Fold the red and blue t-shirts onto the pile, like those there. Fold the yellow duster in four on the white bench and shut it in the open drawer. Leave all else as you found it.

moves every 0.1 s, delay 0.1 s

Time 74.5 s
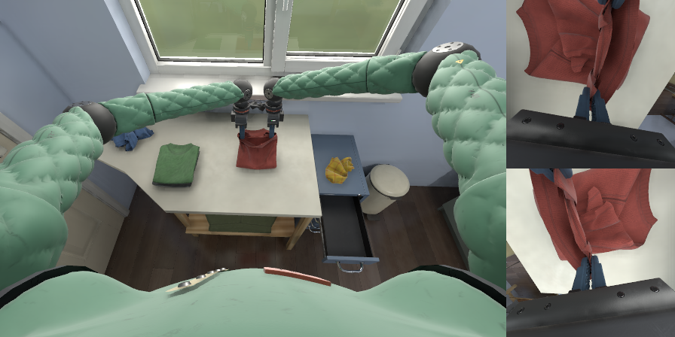C558 R520691415500597475504525597006e607573359 L487691414499597476497476403006e392603348 E500557

R500512523497500500500 L501511522497500500500e535506509
R502515520497500500500 L501513520496500500500
R501516518497500500500 L500515517497500500500
R501518513498500500500 L500517512498500500500
R500517509e470522501 L500517508
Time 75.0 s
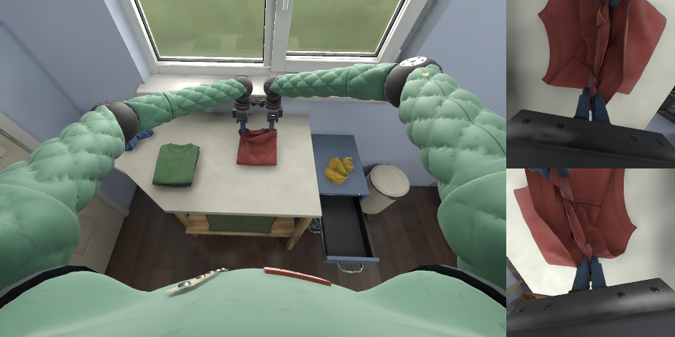C558 R520700427499595468504532595006e595582360 L487699425499595469497469405006e405606351 E500557

R501516504e474519500 L500514504
R500511502e477518500 L500511502
R500505500 L500505500
R499501499 L500500499
hold
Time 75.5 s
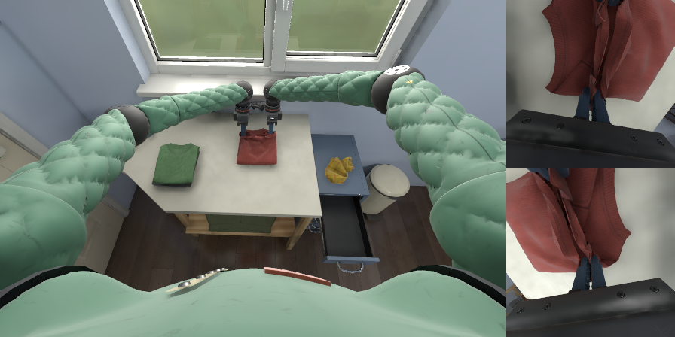C558 R521706429499595468504532595006e589587360 L487706427499595469497469405006e412609351 E500557

hold
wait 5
R500498501503500500500 L499498502503500500500
R500497504505500500500 L499499505505500500500
R500497504505500500500 L500499505505500500500
R500498503505500500505 L500499503505500500504
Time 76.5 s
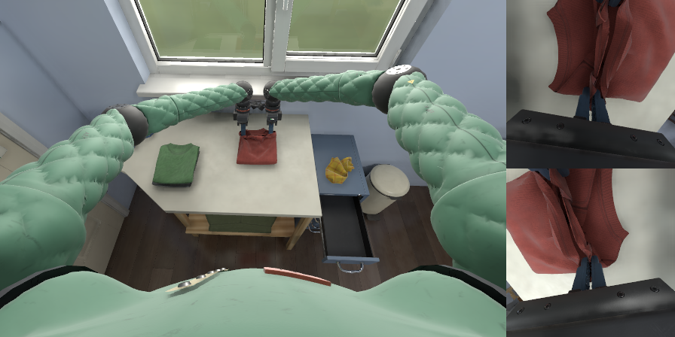C558 R520706430499596472504528596006e590586360 L487706429499596473497473404006e411608351 E500557

R501498502504500500500 L500499501504500500500
R500498501503500500510 L499499500502500500510
R500498500502500500500 L500498501502500500500
R501498502503500500500 L501498502503500500500
R501498506508500499500 L501498507508500499500
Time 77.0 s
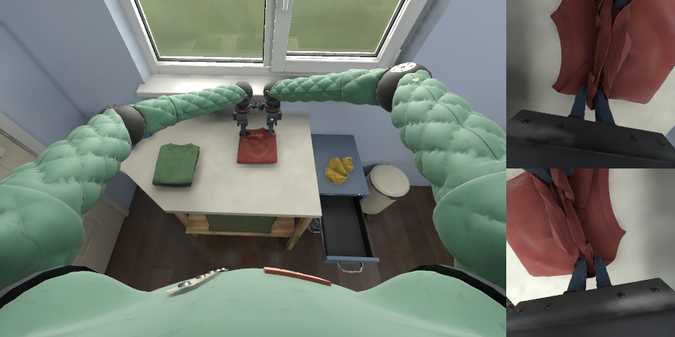C558 R520706432499598478504522598016e592585360 L487706431499598479497479402016e409608351 E500557

R500499510513500499500e494498502 L500499513513500499500
R500499514515500500500 L500499519516500500500
R500499515515500500500 L500499521515500500500
R501498512514500499500 L500499516514500499500e504500502
R501496506512500499500 L499496508512500499500
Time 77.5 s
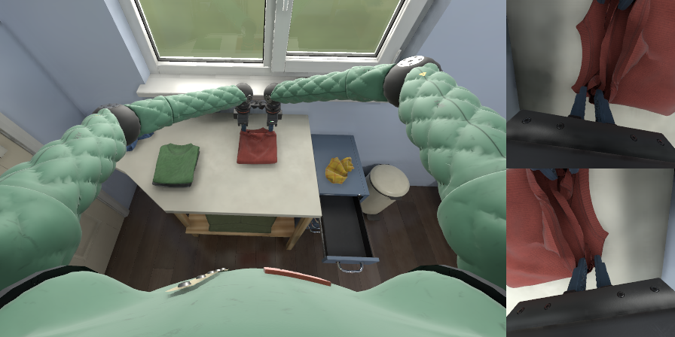C558 R521707439500600503504497600016e595580361 L487707440500600503497503400016e404607351 E500557

R502490501508500500500 L495490502508500500500
R504483499505500500500 L492484499505500500500
R505478499504500500500e503492501 L491479499503500500500
R505478498503500500500e502491501 L490477499503500500500
R505480499502500500500 L490479500
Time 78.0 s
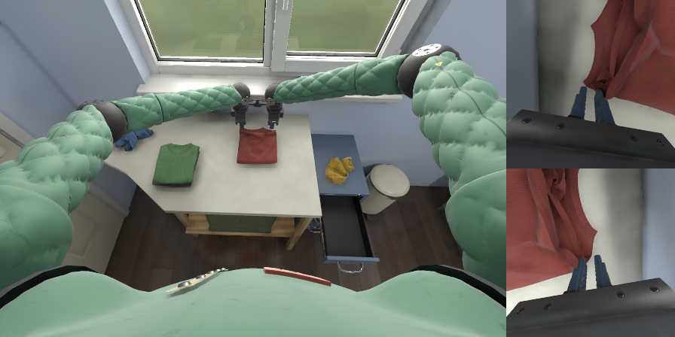C558 R522701440501599515504485599016e600574360 L485701441500599515497515401016e397603350 E500557

R503484499 L493484499501500499500
R502491499 L496492499
L499497499
hold
hold
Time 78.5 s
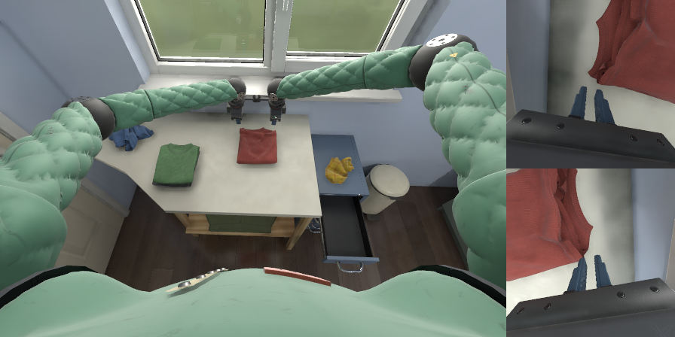C558 R524695440500599517504483598016e604569360 L482695442501598517497517402016e392601350 E500557

hold
hold
R500497498
R500497498 L500498498
hold
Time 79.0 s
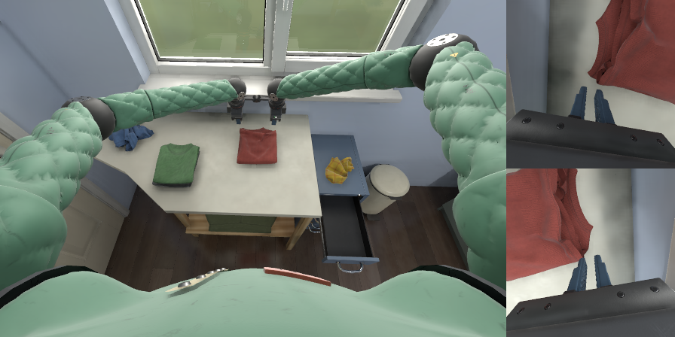C558 R524695440501599517504483598016e604569360 L482695442501599517497517402016e392601349 E500557

hold
hold
R507494491500504500500 L505496487500500500505
R516489482500508501503 L510494475500500500514
R525485475500512502500e525493491 L515494464
R531483469499515503500e531491488 L518494457500500501510
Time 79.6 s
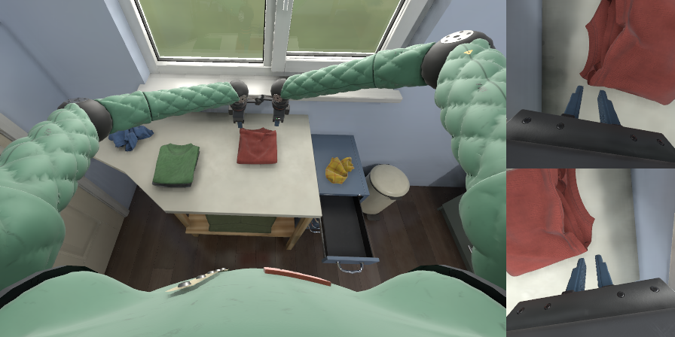C558 R529692435501599517512483598019e609567358 L485693434501599517497517402030e390601348 E500557

R532480467498516503500e534491485 L520496455499500501500
R532481467498516502504e531493485 L519498459499500500505
R532481467497516502500e530494484 L517501460
R531481467495516502504e529493483 L517504461499500500503
R531480466493516501500 L517509461498500500500
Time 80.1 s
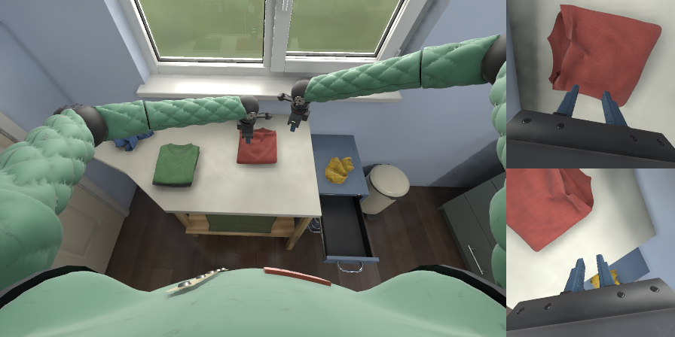C558 R548681416501599512545489589027e634557347 L496694410500599516497516401046e386605346 E500557

R531478466493516501503 L516513462498500500504
R530479466493516501500 L513515469e510513498
R529479465493516501500 L510518475
R525481467496515501500e524494479 L506520484
R521484469498515500500e522492480 L503521490
